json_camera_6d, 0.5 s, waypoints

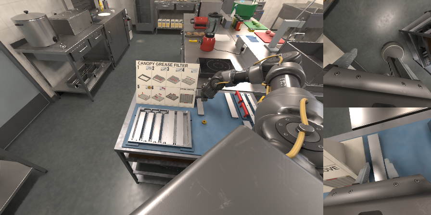R 282 -72 913, 6 13 99, 99 8 -7, 43. L -600 288 244, 0 67 74, 82 -42 38, 110. Base. Head -35 48. Camera 700, 0 -67 -74
{"right": {"position": [0.282, -0.072, 0.913], "rotation": [0.084, -0.989, 0.124, 0.994, 0.075, -0.074], "gripper": 0.043}, "left": {"position": [-0.600, 0.288, 0.244], "rotation": [-0.571, -0.610, 0.549, 0.821, -0.424, 0.382], "gripper": 0.110}, "base": [0.000, 0.000, 0.000], "head": [-0.611, 0.837]}

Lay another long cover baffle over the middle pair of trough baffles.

{"right": {"position": [0.281, -0.045, 0.943], "rotation": [0.087, -0.989, 0.120, 0.994, 0.078, -0.073], "gripper": 0.043}, "left": {"position": [-0.600, 0.289, 0.244], "rotation": [-0.571, -0.612, 0.548, 0.821, -0.424, 0.382], "gripper": 0.110}, "base": [0.000, 0.000, 0.000], "head": [-0.611, 0.837]}
